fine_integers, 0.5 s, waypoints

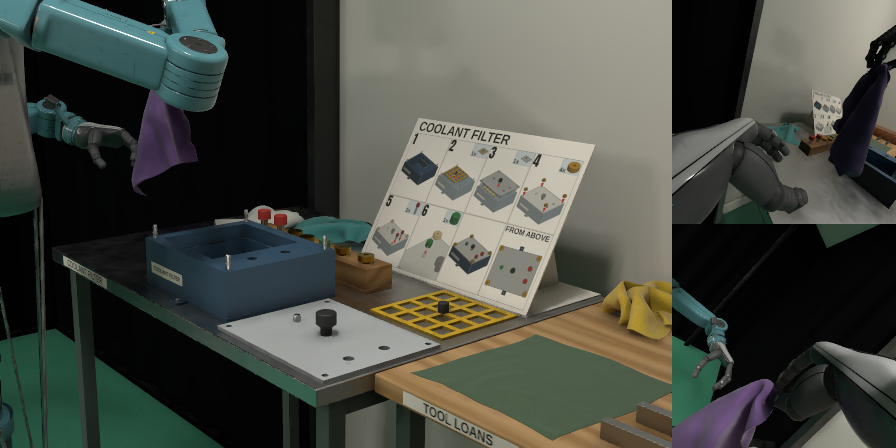R 442 -23 361, 21 45 -87, 38 78 49, 0, tips 16 42 122, 20 56 124, 4 56 124. L 419 193 156, -18 -85 -50, -96 26 -9, 52, tips 15 -14 125, 21 -80 125, 4 -81 125. Base. Camera -447 -1663 511, 60 76 -24, 79 -62 0
44206,-2325,36147,6541,28580,7560,0,1593,4180,12204,2049,5582,12412,391,5556,12361,41884,19260,15587,12992,-17952,8564,5153,1519,-1369,12458,2108,-7982,12538,408,-8060,12516,0,0,0

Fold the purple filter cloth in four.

44082,-2237,36216,1875,30044,8014,29,1660,5008,11895,2020,4849,12116,426,5466,12264,41884,19269,15592,12991,-17952,8563,5177,1530,-1334,12461,2106,-8003,12540,403,-8083,12509,1,-8,0
